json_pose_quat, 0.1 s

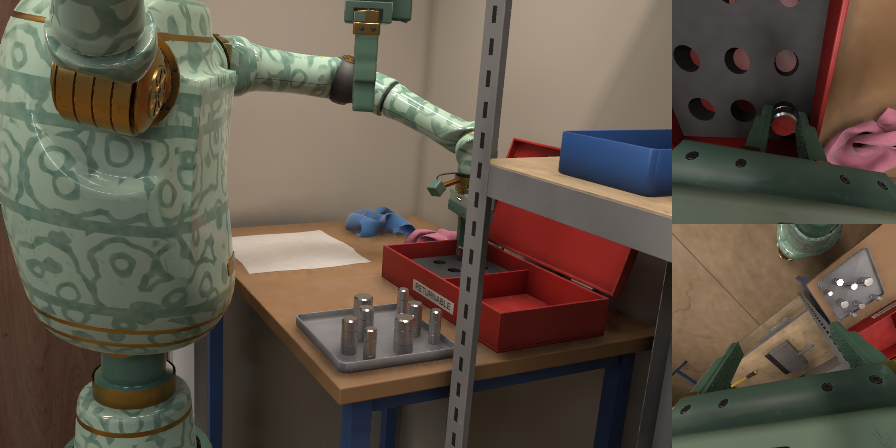R 327 -250 389, 0 0 -100, 0 100 0, 110. L 557 339 51, 0 0 -100, -25 97 0, 29. Base. Camera 311 -1039 449, -1 97 -25, 100 2 5
{"right": {"position": [0.327, -0.250, 0.389], "rotation": [0.001, 0.000, -1.000, 0.000], "gripper": 0.110}, "left": {"position": [0.557, 0.339, 0.051], "rotation": [0.000, -0.128, 0.992, 0.002], "gripper": 0.029}, "base": [0.000, 0.000, 0.000]}

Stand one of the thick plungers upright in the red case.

{"left": {"position": [0.557, 0.339, 0.050], "gripper": 0.040}}
